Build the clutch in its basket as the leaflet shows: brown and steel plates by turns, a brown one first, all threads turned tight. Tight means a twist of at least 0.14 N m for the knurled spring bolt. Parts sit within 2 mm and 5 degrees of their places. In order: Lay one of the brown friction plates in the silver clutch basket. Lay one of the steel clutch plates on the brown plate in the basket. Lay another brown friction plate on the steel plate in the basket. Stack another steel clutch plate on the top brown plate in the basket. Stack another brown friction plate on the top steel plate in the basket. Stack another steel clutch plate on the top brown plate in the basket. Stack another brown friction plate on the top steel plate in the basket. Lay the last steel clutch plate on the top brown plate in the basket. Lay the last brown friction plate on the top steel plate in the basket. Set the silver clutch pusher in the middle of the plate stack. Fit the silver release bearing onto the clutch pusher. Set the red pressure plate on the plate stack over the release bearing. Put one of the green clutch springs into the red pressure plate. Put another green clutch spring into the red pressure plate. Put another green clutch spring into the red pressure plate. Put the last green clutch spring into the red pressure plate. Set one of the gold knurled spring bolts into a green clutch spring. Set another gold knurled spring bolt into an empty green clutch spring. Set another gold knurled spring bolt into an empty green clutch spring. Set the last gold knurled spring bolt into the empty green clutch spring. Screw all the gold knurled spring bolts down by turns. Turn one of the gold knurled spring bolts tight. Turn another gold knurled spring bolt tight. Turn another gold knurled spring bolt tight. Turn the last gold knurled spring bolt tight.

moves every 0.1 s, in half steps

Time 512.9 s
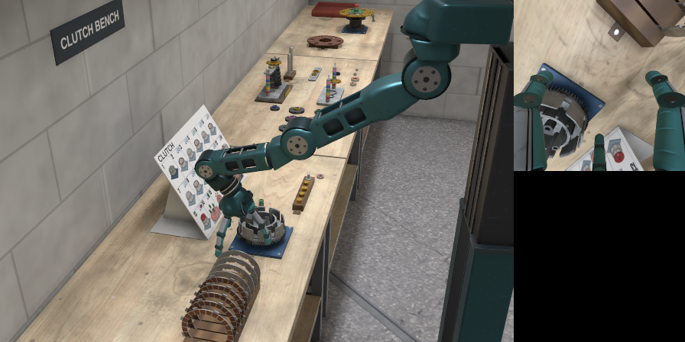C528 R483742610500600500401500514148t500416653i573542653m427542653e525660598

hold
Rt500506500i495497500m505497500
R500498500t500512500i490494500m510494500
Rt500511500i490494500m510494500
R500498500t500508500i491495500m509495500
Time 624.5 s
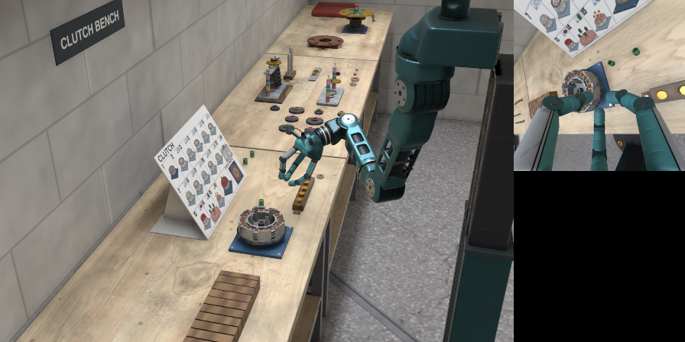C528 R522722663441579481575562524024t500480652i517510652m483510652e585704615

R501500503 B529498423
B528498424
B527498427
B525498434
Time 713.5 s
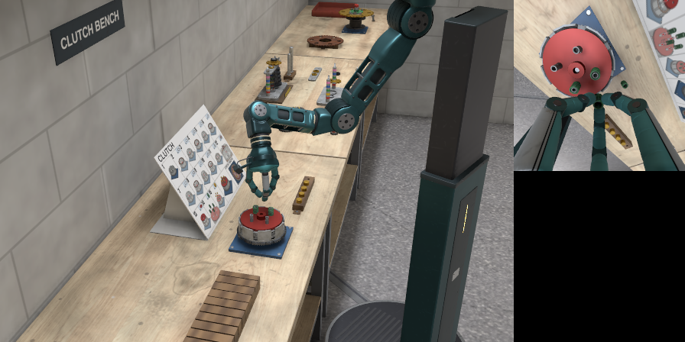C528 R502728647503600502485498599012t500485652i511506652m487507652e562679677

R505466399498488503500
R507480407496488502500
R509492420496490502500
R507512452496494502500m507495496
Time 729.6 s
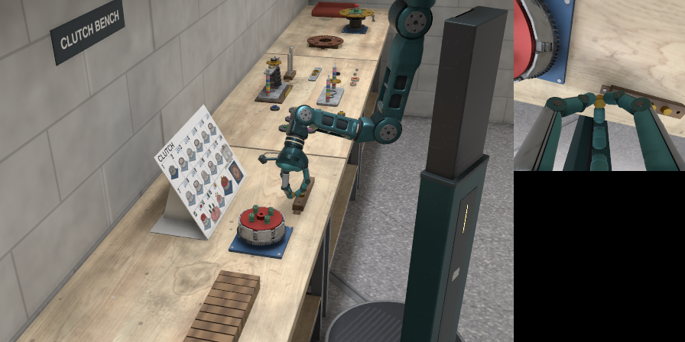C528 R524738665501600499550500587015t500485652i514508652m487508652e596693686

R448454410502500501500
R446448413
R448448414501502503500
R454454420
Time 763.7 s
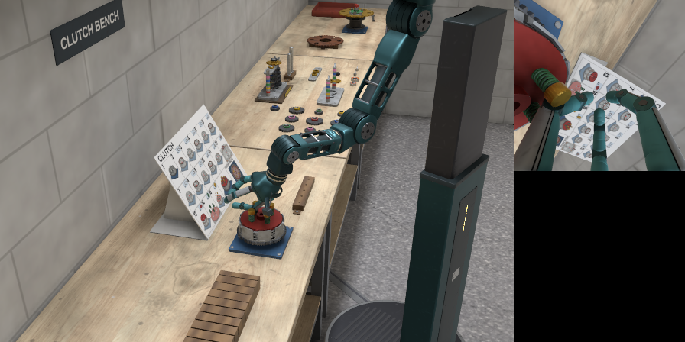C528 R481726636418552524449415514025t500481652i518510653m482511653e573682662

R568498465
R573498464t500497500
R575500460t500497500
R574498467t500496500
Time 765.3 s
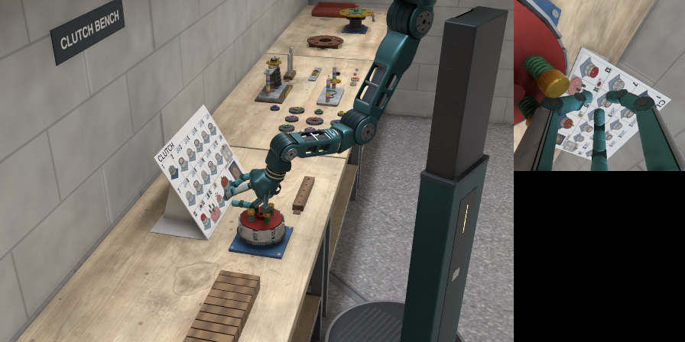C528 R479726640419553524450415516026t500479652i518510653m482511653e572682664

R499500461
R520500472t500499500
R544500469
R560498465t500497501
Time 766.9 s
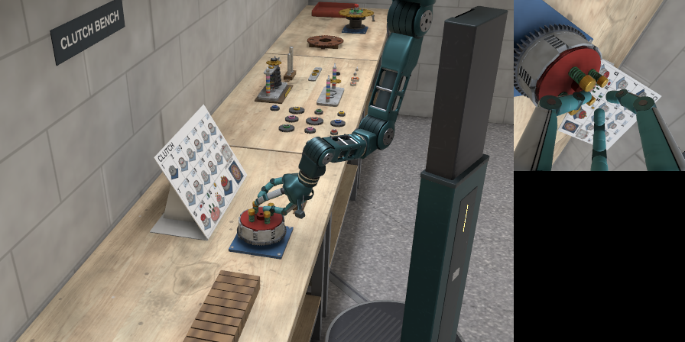C528 R501726632418552523449415514027t500477653i518510653m482511653e588689668

R456500536t500502500
R435500534
R427502539t500504499
R426500541
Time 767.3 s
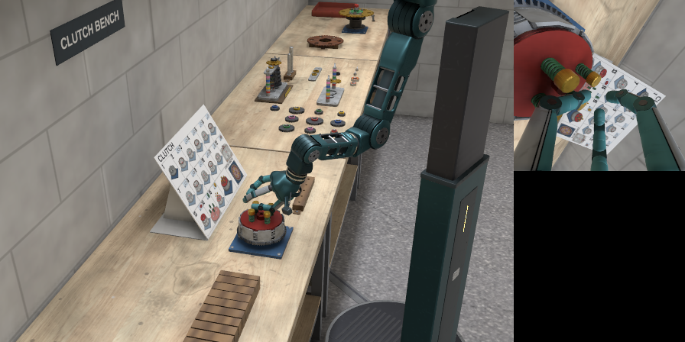C528 R491726637418553523450415516027t500476653i518510653m482511653e582687667

R432500539t500504499
R444500535t500504499
R458500525
R469500492t500504499
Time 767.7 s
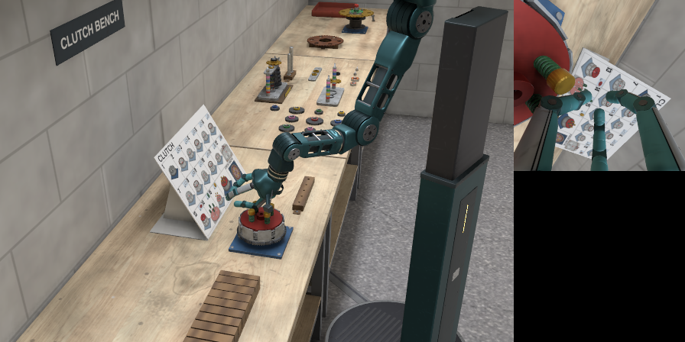C528 R479726640418553524450415517026t500478653i518510653m482511653e574683665

R479500463
R496500457
R518500471t500499501
R543500466t500497501
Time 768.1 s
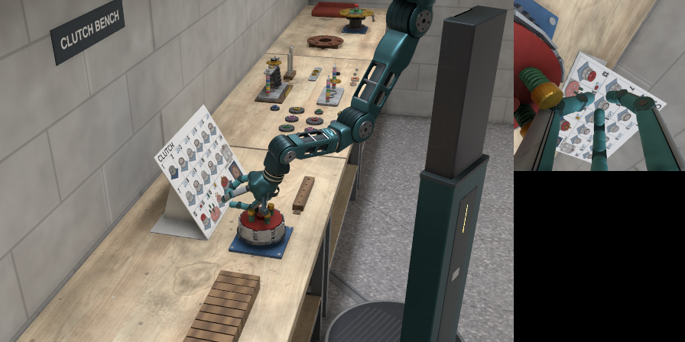C528 R478726637418552524450415514023t500482652i518510653m482511653e571680662

R561500461t500496501
R571498460t500496500
R573496461
R575500458t500495501
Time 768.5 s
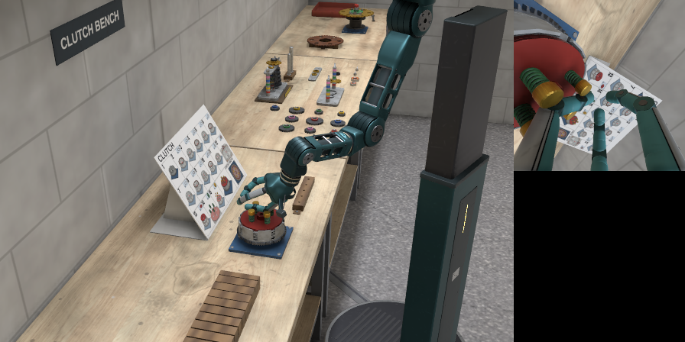C528 R490726633418552523449415513024t500481652i518510653m482511653e580685663

R573500464
R557500496t500494502
R532500532t500495501
R490502548
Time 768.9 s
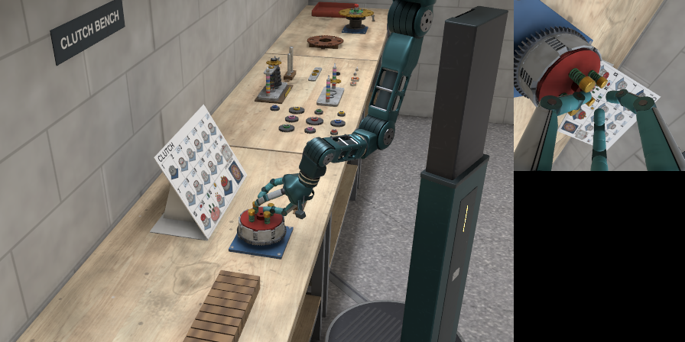C528 R502726633418552523449415514028t500476653i518510653m482511653e588689667

R454500539t500502500
R431500537
R425502540t500505499
R427502539t500505499
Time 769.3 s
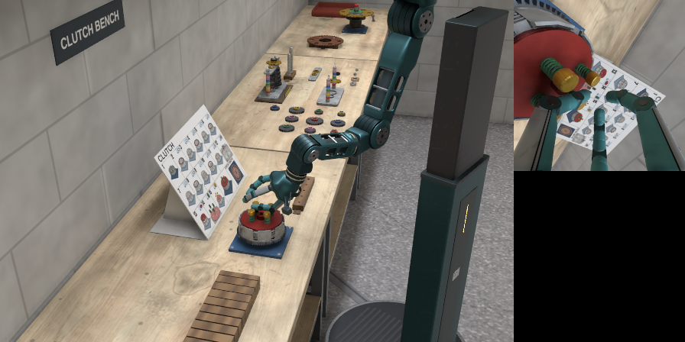C528 R491726637418553523450415516028t500475653i518510653m482511653e582687667

R432500539t500506499
R444500535t500505499
R458500525t500505498
R469500492
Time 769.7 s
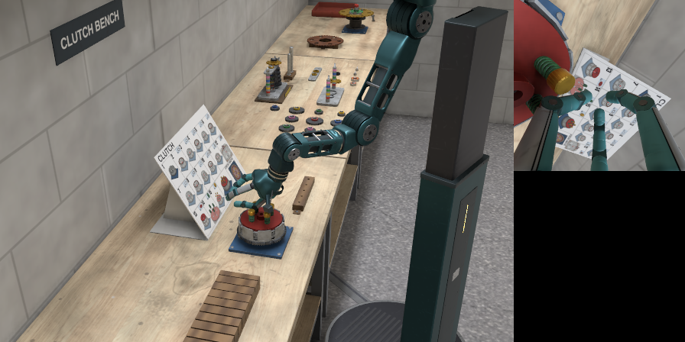C528 R479726640418553524450415517026t500479653i518510653m482511653e574683665

R476500463
R485498460t500501500
Rt500498501
R497498479t500496501
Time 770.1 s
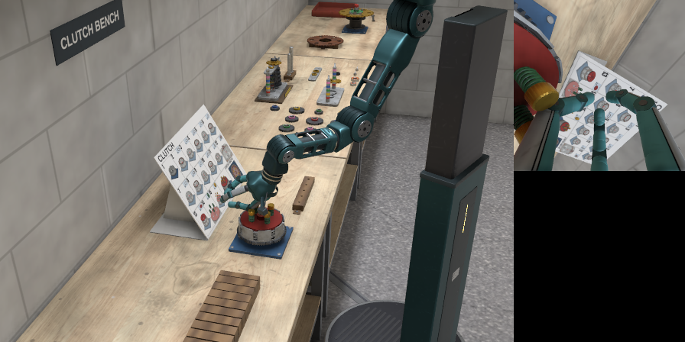C528 R476726638418553524449415514024t500482652i518510653m482511653e569679662

R499498480499500502500
R501500479t500496501
R510500478
R523500475
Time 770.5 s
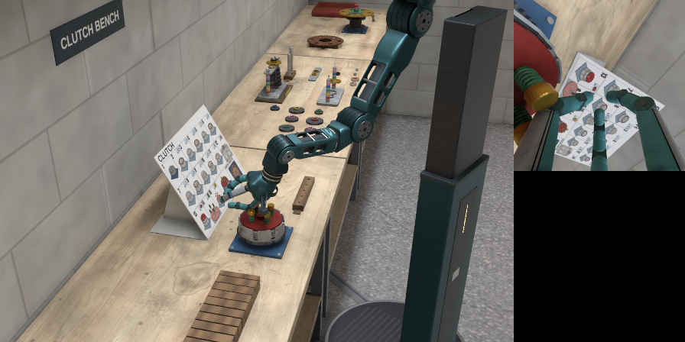C528 R476726637418552523449415512025t500480652i518510653m482511653e570680662

R545500467t500496501
R561500463
R569498463
R570498462
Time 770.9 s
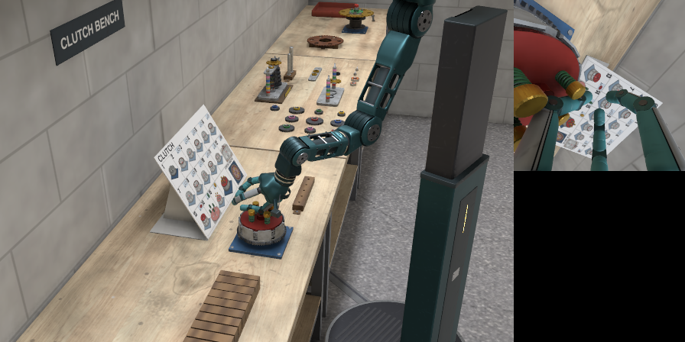C528 R487726634418552523449415512026t500478653i518510653m482511653e577684663

R571498460
R574498462
R561498489
R542498527
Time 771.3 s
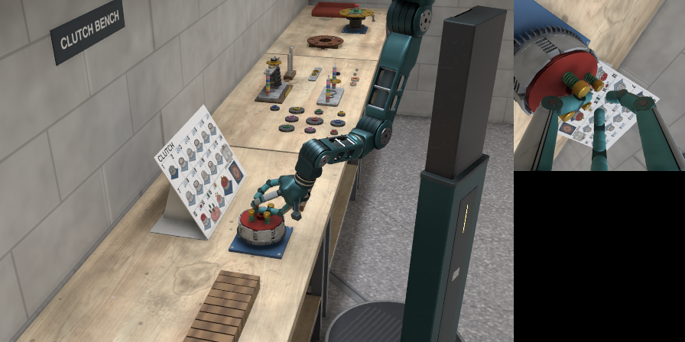C528 R500726631418552523450415513027t500477653i518510653m482511653e586687665

R501498546
R461500539t500502500
R434502536t500503499
R422502540
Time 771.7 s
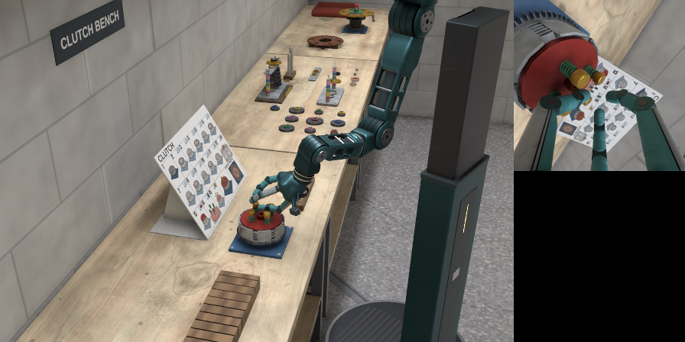C528 R496726635418552522450415515028t500476653i518510653m482511653e585688668

R424502541503502499500t500504499
R426502541t500504499
R440502538t500505499
R456500529
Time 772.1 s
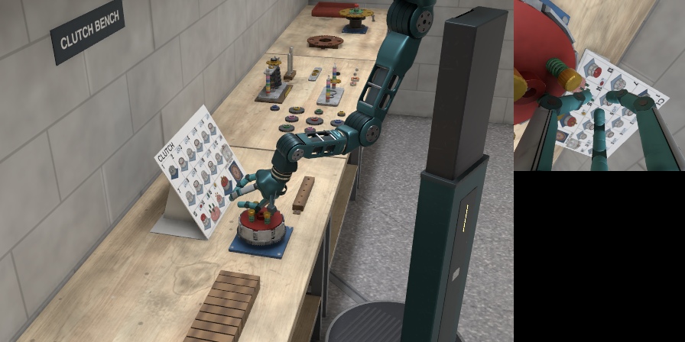C528 R481726640418552524450415516026t500478653i518510653m482511653e575684666

R469500499
R474500467
R492500457
R515500469t500499501
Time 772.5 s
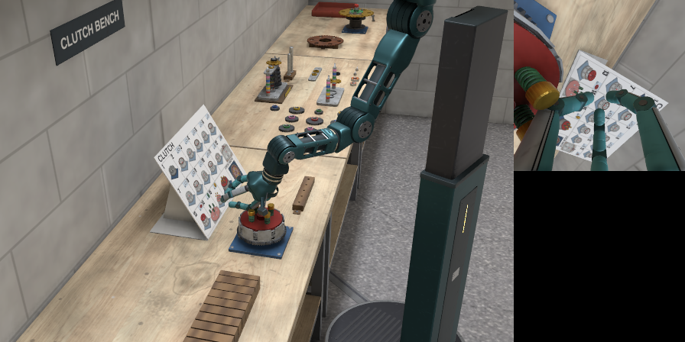C528 R477726638418552525450415514023t500482652i518510653m482511653e570680662

R539500465t500497501
R559498460t500496501
R571498460497500501500t500496501
R574498459
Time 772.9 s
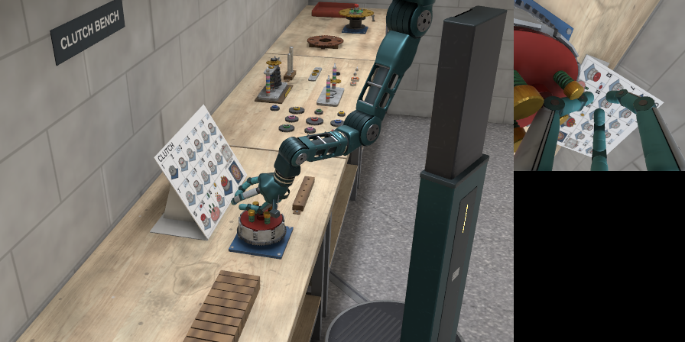C528 R486727634418552524450415513024t500481652i518510653m482511653e577683663

R576498459t500495501
R576502459t500493501
R557502477t500492501
R534506498t500490502
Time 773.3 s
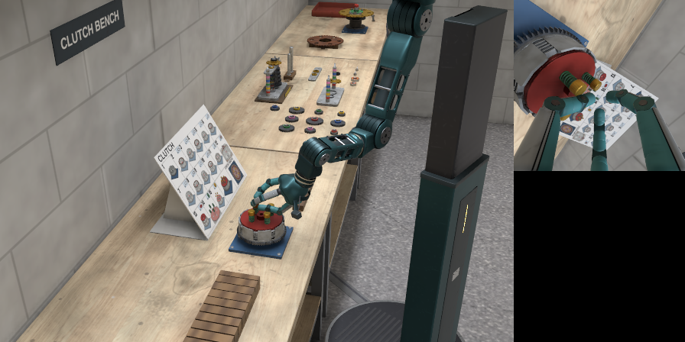C528 R500726630418552522450415513023t500483651i518510653m482511653e585687664

R513506513t500490502
R504506512
Rt500500501
R501498506500502500500t500504500
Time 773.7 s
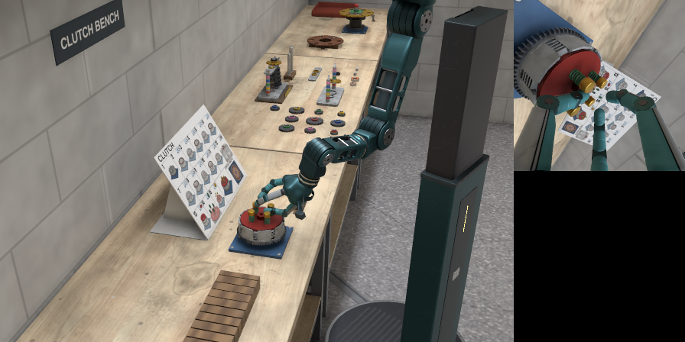C528 R501727632418552523449415514029t500474653i518510653m482511653e587688666

R501498503t500505500
Rt500501499i502501500m498501500
R501484498i503502500
R501464498m498501500
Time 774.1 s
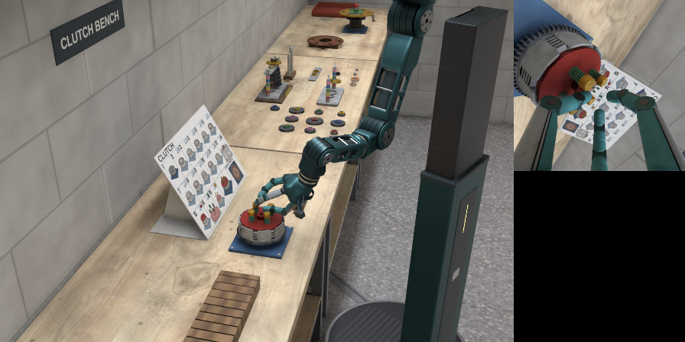C528 R501725632418552524450415514029t500477652i519511653m480511653e587688666

R500456493494502494500i501501500
R497464486488508485500
R495478482484514478500
R494492480480516473500
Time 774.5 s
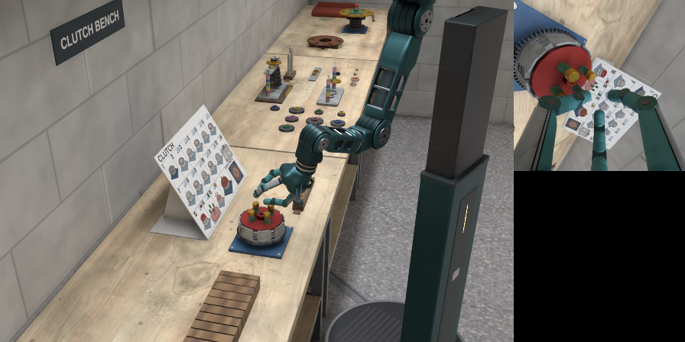C528 R501718630424561523443421523031t500476652i521512653m480512653e582686663

R496502481479518470500
R497504482479518470500
R500504486480518473500
R500504488480518473500
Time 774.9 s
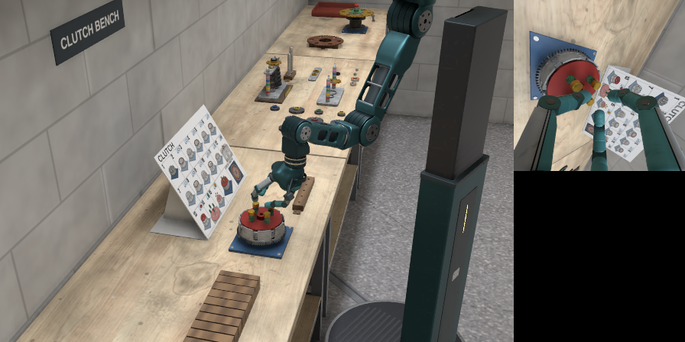C528 R501719626442578522433438541031t500476652i521512653m480512653e573681660

R501506491481518471500
R500508493482518469500
R500510496482518469500
R502510497482516469500
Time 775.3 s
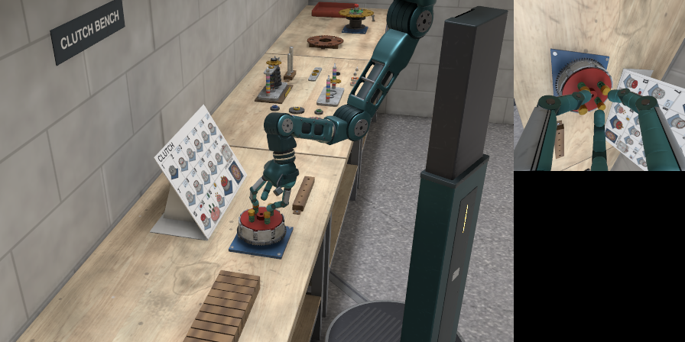C528 R502721624462591517428460557031t500476652i521512653m479512653e565676659

R503510499482516469500
R502512504483514468500
R501512506483512468500
R502512508482512469500
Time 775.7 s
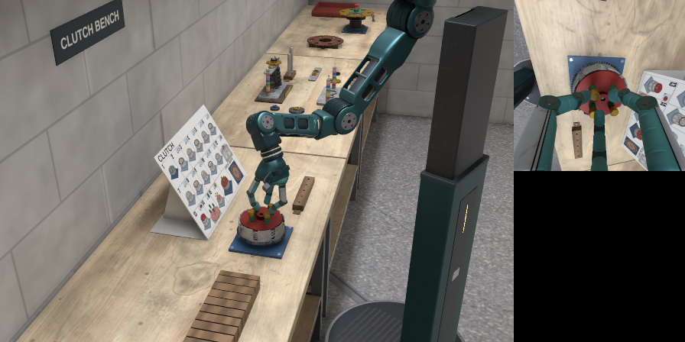C528 R503724624482598509428481567031t500476652i521512653m479512653e558671661

R502510508486510474500
R503508507489506481500
R502504504493502488500
hold
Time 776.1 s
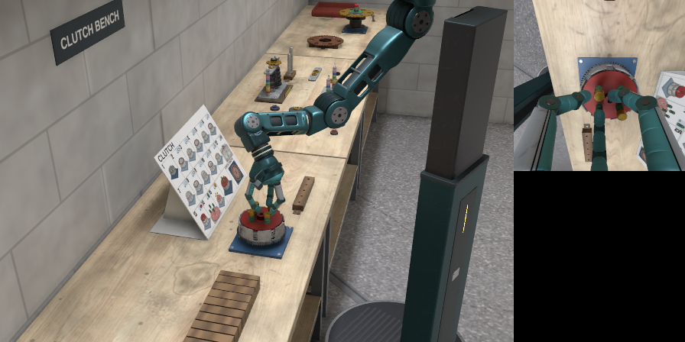C528 R504726625500600500431500572031t500476652i521512653m479512653e553668664

hold
hold
R500514500t500504500i496498500m504497500
R500528500i495497500m505497500
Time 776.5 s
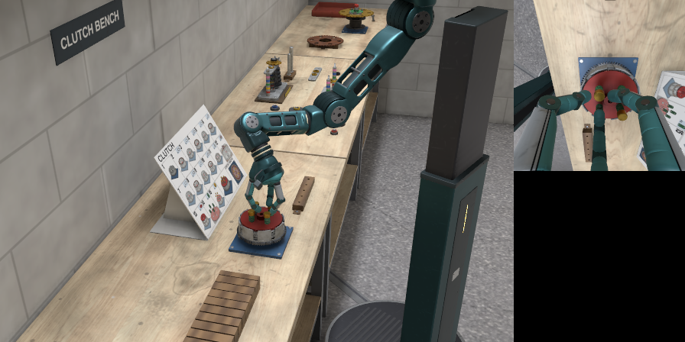C528 R504727625500600500431500572029t500477652i520511653m480511653e552668664

R500530500t500504500i495497500m505497500
R500520500t500504501i495497500m505497500
Rt500504501i495497500m505497500
R500502500t500505500i495497500m501499500
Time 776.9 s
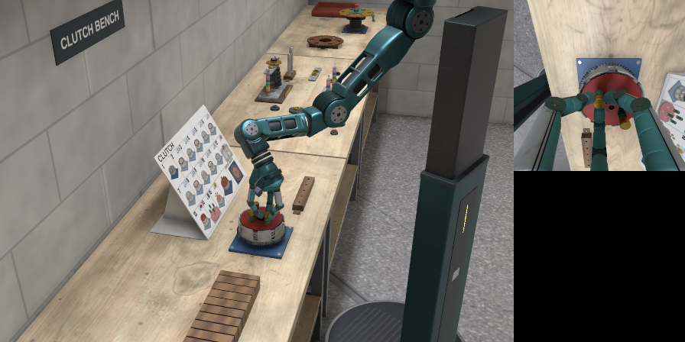C528 R504731625500600500430500572018t500482653i514508653m485508653e552668663

Rt500505497i493496496m507496496
Rt500514492i482489488m519489488
Rt500522487i472484479m529484479
R500500500500506500500t500518491i477487485m523487485
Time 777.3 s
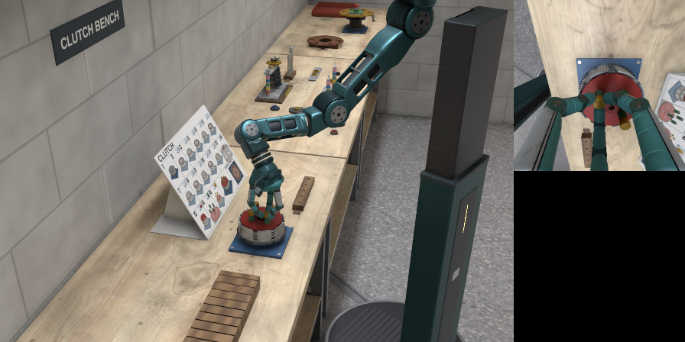C528 R504731625500600500430500572014t500485652i513507652m487508652e552668663

R500498500500536500500t500517491
R500498500499568502500
R500498500499584502500t500518490i476487484m524486484
R500498500500588500500t500521489i474485481m527484481
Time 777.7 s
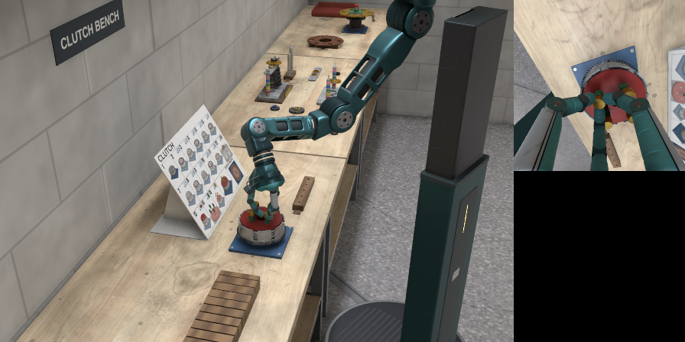C528 R504731625500600500463500593014t500485652i513507652m487508652e559674667

R500500500500590500500t500523487i471484478m530483478
R500500500500590500500t500524485i470483476m531482476
R500498500499590502500t500524486i470483477
R500498500500590500500i470483477
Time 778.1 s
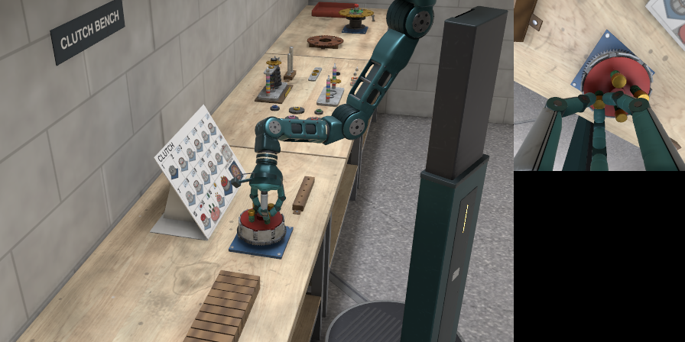C528 R504731625500600500516500599013t500485652i513507652m487508652e568681669

R500498500500590500500
R501498498500584500500
R501498498501556503500
hold
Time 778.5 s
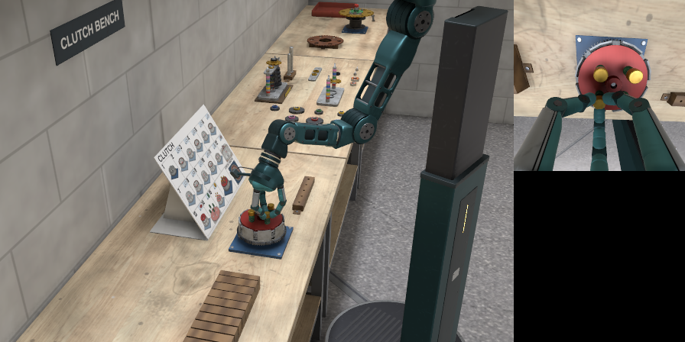C528 R504731625500600500570500571013t500485652i513507652m487508652e574684669

hold
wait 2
Rt500512494i483491490m517490490
Rt500499500i499500500m501500500
Ri501500500m499500500
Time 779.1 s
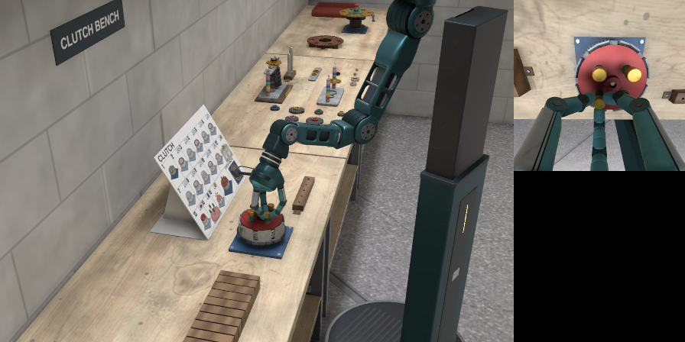C528 R504731625499600500572500570015t500484652i513508653m486508653e574684668

Rt500499500i501501500m499501500
Rt500499499i501501499m499500499
Rt500498500i501501499m499501499
R502500501t500498500i502501499m498501499
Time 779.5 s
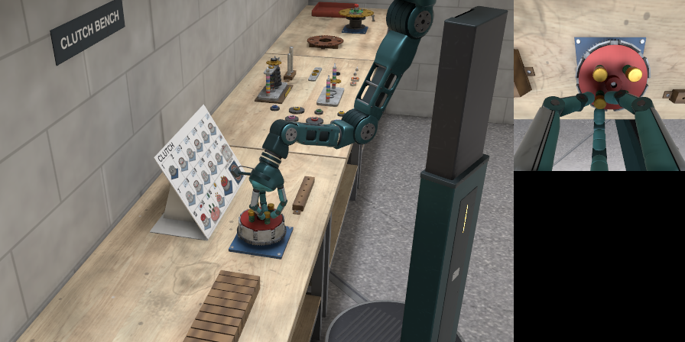C528 R504731625499600500572500570021t500482652i516509652m484509652e574684668

Rm499501500
hold
Rt500499500
Rm499500500
Rt500499500
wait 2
R500488500500464500500t500496500i503502500m497502500
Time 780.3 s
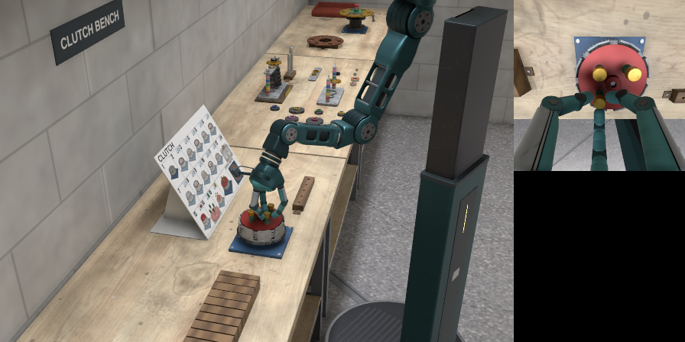C528 R504731625500600500572500570024t500480652i517510652m482510652e574684668

R501476503500428500500
R501470513500408500500m498501500
R507478526500406500500
R510488540499406497500
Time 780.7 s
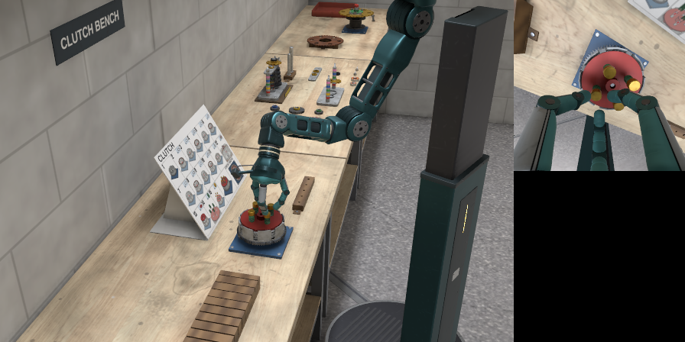C528 R505726628499600501523500597031t500476652i520512652m480512652e569682670

R512496548499408497500
R511500543499408497500
R508500529500414500500
R505500515500444500500
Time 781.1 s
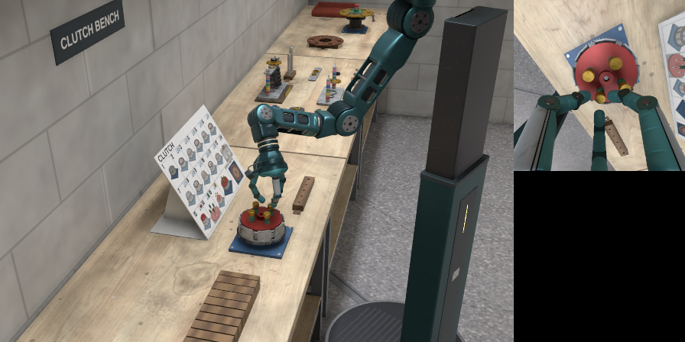C528 R507726636500600500461500592031t500476652i520512652m480512652e562678672

R502500504501478498500
R500500500501496498500
hold
hold
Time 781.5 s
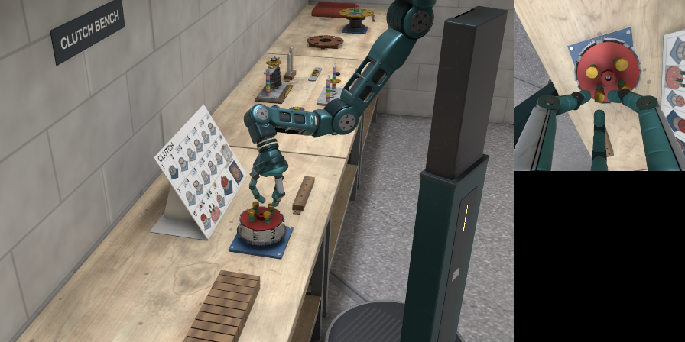C528 R507726636500600500451500587031t500476652i520512652m480512652e561677672

R501514503t500502500i499499500m502499500
R499528502t500504500i497498500m504498500
R500530500m504498500
R500520500t500504500i497498500m504498500
